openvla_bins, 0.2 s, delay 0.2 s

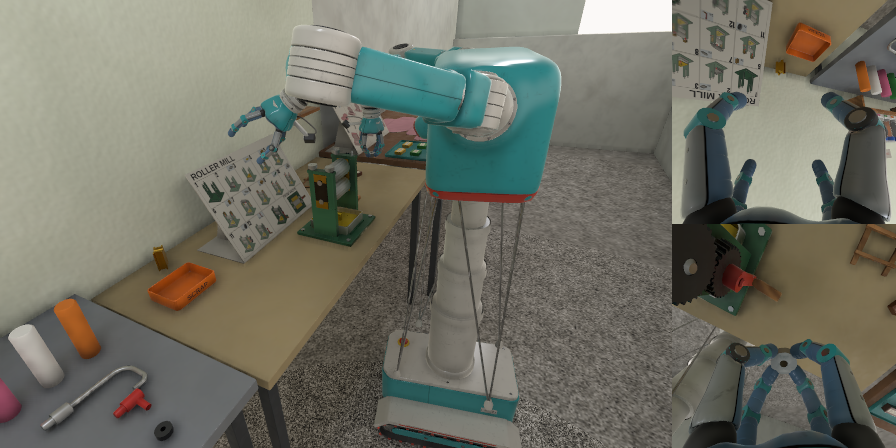R 126 -253 1284, 5 87 49, 67 -40 62, 22, tips 0 -18 122, 18 0 122, 0 17 122, -17 0 122. L -196 -196 853, -73 55 40, 41 82 -39, 103, tips 0 59 123, 59 0 123, 0 -58 124, -59 0 123. Base. Camera 619, -6 -87 -49

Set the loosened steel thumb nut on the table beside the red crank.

132 144 142 129 152 141 14 128 128 128 128 128 128 128 128 128 128 128 128 128 128 128 128 128 128 209 128 128 128 128 128 128 128 128 128 128 128 128 128 128 128
